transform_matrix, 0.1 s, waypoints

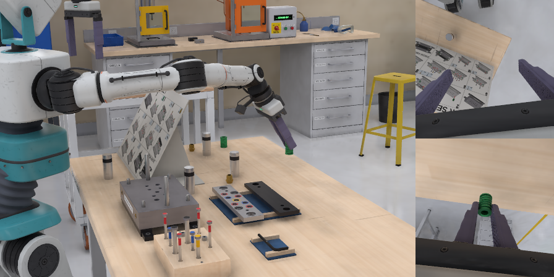R 686 -486 100, 43 -25 -87, 50 87 0, 24. L 362 88 380, 0 0 -100, 0 100 0, 128. Base. Camera -871 -1542 636, 72 64 -27, 66 -75 -3
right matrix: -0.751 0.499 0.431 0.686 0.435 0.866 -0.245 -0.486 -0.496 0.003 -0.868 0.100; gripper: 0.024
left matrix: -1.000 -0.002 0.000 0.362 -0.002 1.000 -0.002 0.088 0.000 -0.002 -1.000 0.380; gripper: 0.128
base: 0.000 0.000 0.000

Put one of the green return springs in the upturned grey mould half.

right matrix: -0.745 0.507 0.434 0.686 0.439 0.862 -0.254 -0.486 -0.503 0.001 -0.864 0.099; gripper: 0.000
left matrix: -1.000 -0.002 0.000 0.363 -0.002 1.000 -0.001 0.087 0.000 -0.001 -1.000 0.380
base: 0.000 0.000 -0.033
